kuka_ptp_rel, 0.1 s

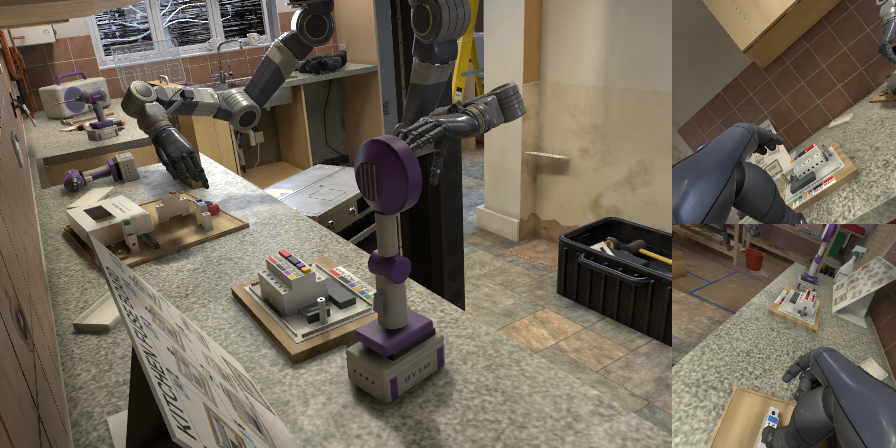R joints 30 53 -39 59 72 -103 -57, 516 -185 1045, -30 8 -95, 25 97 0, 39, tips 15 9 125, 15 84 125, 7 43 74, -10 40 66, -21 39 59. L joints 78 -17 3 124 80 -99 -74, 317 306 1092, 62 -17 -77, -74 21 -64, 96, tips 15 12 123, 21 -106 124, 4 -106 125, -13 -107 122, -28 -104 102. Torso joints 730. Base. Camera 1124 973 1402, -61 -70 -37, -72 69 -10

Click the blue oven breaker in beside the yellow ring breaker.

R: PTP_REL {A1 -0.08, A2 0.06, A3 0.00, A4 -0.17, A5 0.00, A6 0.05, A7 -0.04}
L: PTP_REL {A1 -0.05, A2 0.05, A3 -0.08, A4 -0.05, A5 -0.08, A6 0.10, A7 0.03}
SET_base({forward 0.9, left -6.7, turn_left -0.02})
